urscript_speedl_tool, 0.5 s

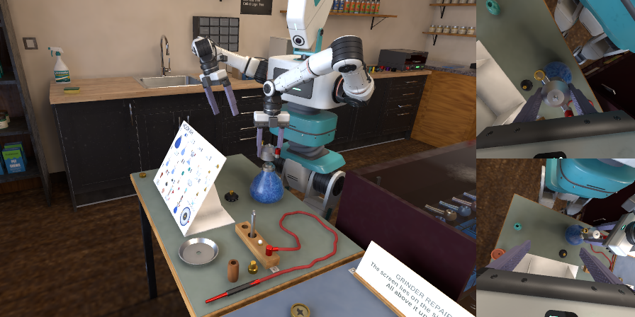R -40 365 1252, 34 94 -1, 59 -22 -78, 128. L 138 495 1135, 0 100 0, 100 0 8, 66. Base. Camera 687, 1 42 91, 100 -3 0

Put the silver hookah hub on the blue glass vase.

speedl(in_tool([0.077, 0.089, 0.169, -0.82, 0.85, 0.60]), a=5) # right
rq_move(0) # right
speedl(in_tool([-0.006, 0.005, 0.021, 0.01, 0.01, -0.23]), a=5) # left
rq_move(133) # left
set_base([0.000, 0.000, 0.000])
